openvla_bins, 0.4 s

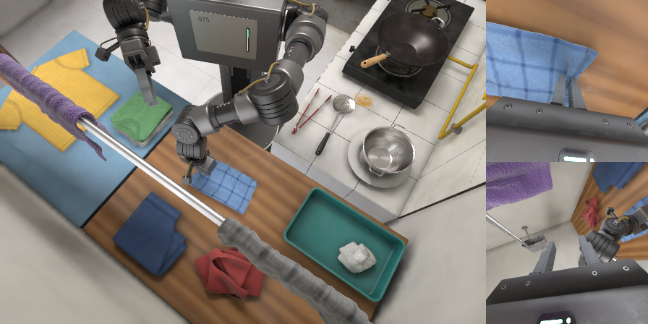R -219 -149 687, 26 96 6, -10 -3 99, 45. L -143 31 1023, 1 38 93, -87 -45 20, 8. Base. Camera 1751, -1 -38 -93

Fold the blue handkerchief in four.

128 128 128 128 128 128 104 133 126 117 128 128 128 10 128 128 128
